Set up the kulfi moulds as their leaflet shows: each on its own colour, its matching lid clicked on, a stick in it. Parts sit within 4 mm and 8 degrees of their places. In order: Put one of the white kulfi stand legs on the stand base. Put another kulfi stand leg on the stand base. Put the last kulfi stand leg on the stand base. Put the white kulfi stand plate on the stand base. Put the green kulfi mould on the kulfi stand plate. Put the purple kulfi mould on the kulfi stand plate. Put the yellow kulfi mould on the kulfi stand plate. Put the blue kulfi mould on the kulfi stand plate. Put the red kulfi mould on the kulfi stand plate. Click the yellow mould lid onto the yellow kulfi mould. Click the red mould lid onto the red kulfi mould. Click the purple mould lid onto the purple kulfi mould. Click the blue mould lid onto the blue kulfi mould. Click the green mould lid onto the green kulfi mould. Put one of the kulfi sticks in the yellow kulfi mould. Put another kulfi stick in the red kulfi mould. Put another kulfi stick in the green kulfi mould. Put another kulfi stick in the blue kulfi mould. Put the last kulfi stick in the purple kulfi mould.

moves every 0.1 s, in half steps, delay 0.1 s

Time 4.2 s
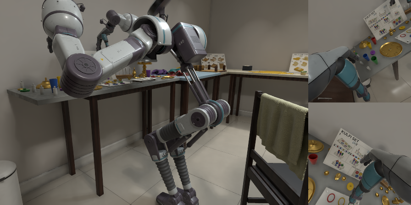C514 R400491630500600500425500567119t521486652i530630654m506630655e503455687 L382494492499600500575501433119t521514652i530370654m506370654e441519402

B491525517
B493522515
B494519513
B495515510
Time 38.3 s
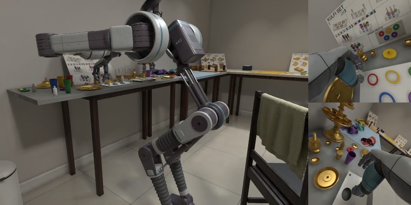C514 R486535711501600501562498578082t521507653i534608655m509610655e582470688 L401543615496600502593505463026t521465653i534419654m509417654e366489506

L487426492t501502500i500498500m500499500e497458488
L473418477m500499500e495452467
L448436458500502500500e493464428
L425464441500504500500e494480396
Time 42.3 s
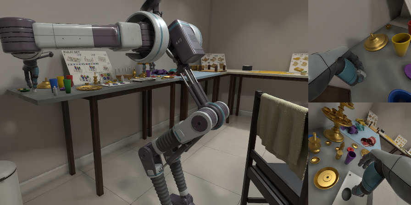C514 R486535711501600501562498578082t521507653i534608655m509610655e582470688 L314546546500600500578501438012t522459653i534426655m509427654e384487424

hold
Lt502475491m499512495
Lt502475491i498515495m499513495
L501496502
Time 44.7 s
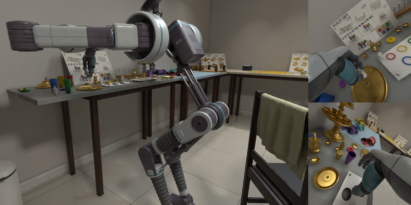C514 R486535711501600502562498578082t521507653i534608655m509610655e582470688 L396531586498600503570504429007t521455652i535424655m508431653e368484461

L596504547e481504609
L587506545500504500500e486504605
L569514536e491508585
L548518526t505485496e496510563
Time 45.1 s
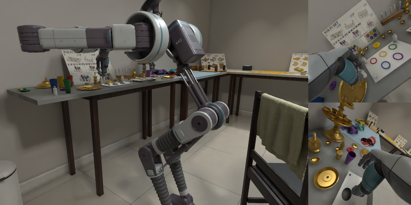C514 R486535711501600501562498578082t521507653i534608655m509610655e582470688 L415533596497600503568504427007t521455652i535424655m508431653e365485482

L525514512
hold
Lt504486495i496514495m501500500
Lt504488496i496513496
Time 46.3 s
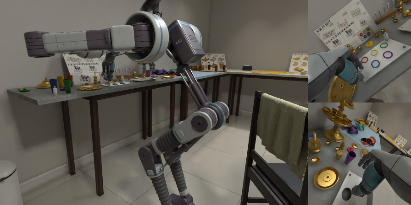C514 R486535711501600501562498578082t521507653i534608655m509610655e582470688 L420541598498600503568504427008t522456653i534423656m508431653e365491486

L500518500
L500512500
L500512500
hold
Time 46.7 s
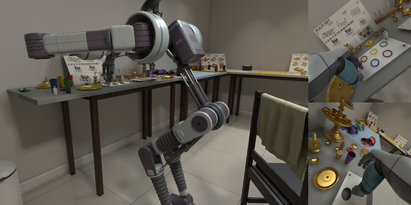C514 R487534711501600502562498578082t521507653i534608655m509610655e582470688 L419543598497600504568505427008t521456653i534424655m508431653e365492486

hold
L500506500t502494498i499507498e501496502
L500502500t500499500i500500501m500501500e501490504
Lt500501500i500499500m500499500e501494504
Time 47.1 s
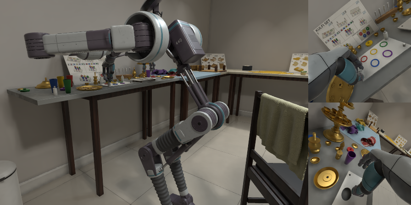C514 R486535711501600502562498578082t521507653i534608655m509610655e582470688 L419543598497600503568504427010t521457653i534423656m508430653e365491486

hold
Lt500501500i500499499m500498500
Lm500498500
Lt500505499i499495499m500494500
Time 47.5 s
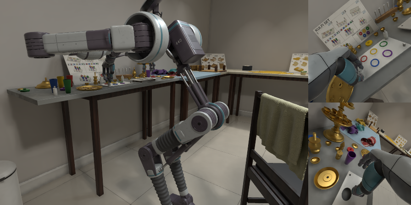C514 R486535711501600501562498578082t521507653i534608655m509610655e582470688 L419543598498600503568504427013t521458653i534421655m508429653e365491486

L500496500t500509500i499494499m500488501
L498474501t500508500i499496499
L497448499t500503501i500501500m501496501
L489426491t500503500i501500500m501497500
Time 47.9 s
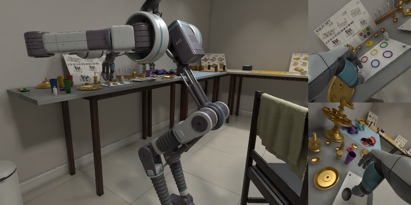C514 R486535711501600501562498578082t521507653i534608655m509610655e582470688 L419538598498600503568504427028t521466653i533417654m509418654e365488486

L476420478e502452463
L450438457499498498500i500499500m500498500e505462417
L429466439e515480389
L417490428499496498500e522494370
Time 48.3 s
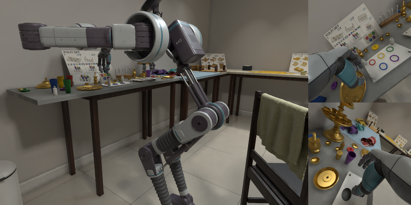C514 R487535711501600501562498578082t521507653i534608655m509610655e582470688 L410526590498600503568503427031t521468653i534416654m509416654e366481471

L417500425499496498500e529500370
L419504424499496498500e537502370
L420506423500496500500e544506378
L423504419500496500500e551502385
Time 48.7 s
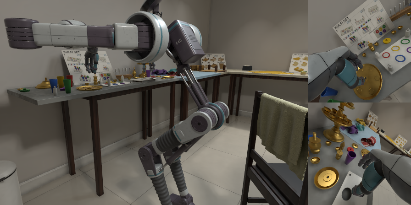C514 R486535711501600501562498578082t521507653i534608655m509610655e582470688 L393526574498600502570503429031t521468653i534417654m509416654e374482444

L428504416497496499500e553500391
L433504413497494499500e556498393
L436506410e563502396
L439504408500496500500e570498399
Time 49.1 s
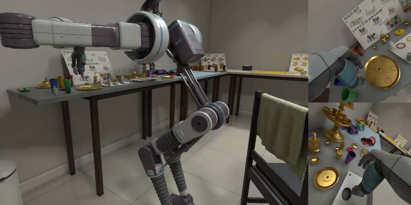C514 R486535711501600501562498578082t521507653i534608655m509610655e582470688 L379527557499600501572501431031t521468653i534417654m509416654e385482422

L443504403500496500500e576498404
L448502403500496500500e576494412
L452504402499496498500
L453506404499496498500
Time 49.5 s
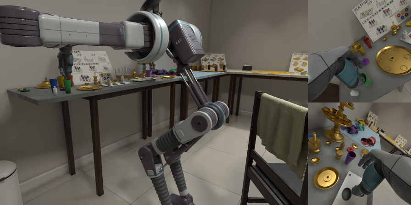C514 R486535711501600501562498578082t521507653i534608655m509610655e582470688 L367528537499600501574501433031t521468653i534417654m509416654e401481403

L455508410498496501500
L464512428
L475514447
L486510471
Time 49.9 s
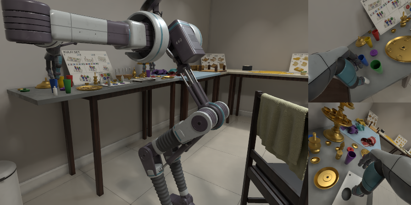C514 R486535711501600501562498578082t521507653i534608655m509610655e582470688 L360530521499600500575501434031t521468653i534417654m509416654e414480393

hold
hold
hold
L501524502
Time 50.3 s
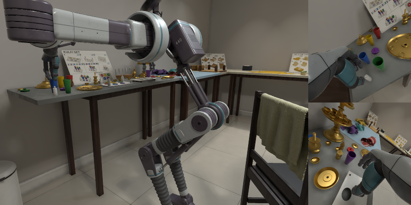C514 R486535711501600501562498578082t521507653i534608655m509610655e582470688 L359530520499600500575501434031t521468653i534417654m509416654e415479392

L504548502499500498500
L504560502
L500556500t501499500i500501500m500501500
L500548500t501495500i500505500m500505500
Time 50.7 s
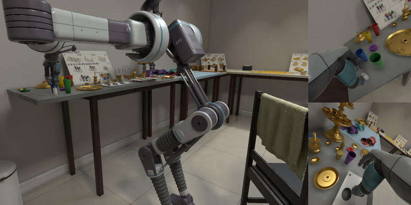C514 R486535711501600501562498578082t521507653i534608655m509610655e582470688 L359541521500600499575500434031t521468653i534417654m509417654e414480393

L500536500t500492500i500508500m500508500e499506498
L500520500t500490500i500511500m500510500e501506497
Lt500492500i500505500m500505500e501504497
Lt500498500i500504500m500505500
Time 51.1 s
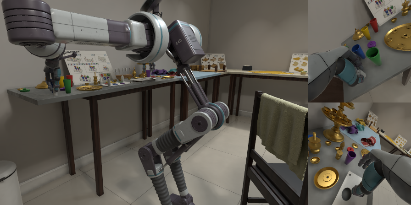C514 R486535711501600501562498578082t521507653i534608655m509610655e582470688 L359546521500600499575500434014t521460653i534426655m509425654e414481393

Lt501497499i499503499m500502499
Lt501487495i499508497m499507497
Lt503475491i498512495m499510494
Lt503474490i498513495m499511494
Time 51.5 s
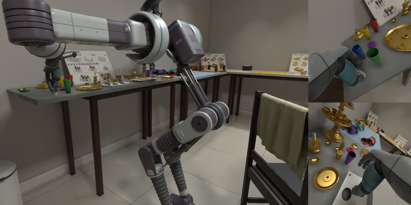C514 R486535711501600501562498578082t521507653i534608655m509610655e582470688 L359546521500600499575500434010t522458652i534428654m509427654e414481393

Lt503475491i497513496m499512495
hold
Li497514495
L500494500
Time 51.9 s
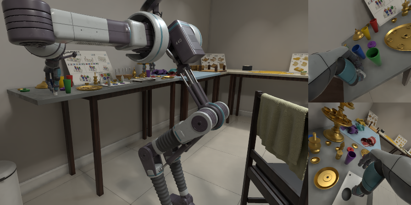C514 R486535711501600501562498578082t521507653i534608655m509610655e582470688 L359546521500600499575500434008t522456652i533427655m508428654e414481393

L500468500t502477492m500511495
L501438502t502479492i498512495m500510495
L504410509
L512400521t501481493i498511496m500509496
